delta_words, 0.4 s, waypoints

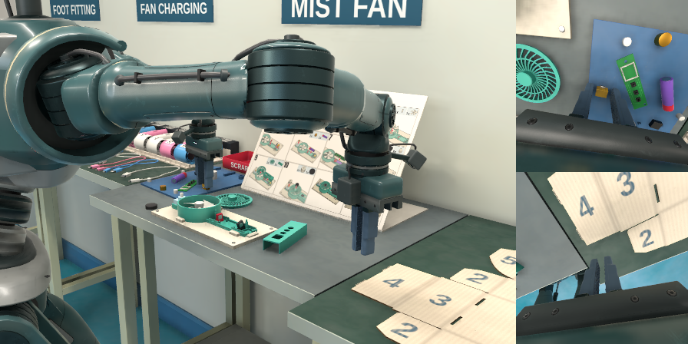R 165 354 827, 0 100 0, 52 0 -86, 10. L -141 425 1412, 0 100 0, -59 0 81, 29. Base. Camera 452, 0 27 96, 100 0 0

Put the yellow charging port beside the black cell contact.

R tipaway 1 tipright 1 L right 0 tipaway 0 close 16 B500500500
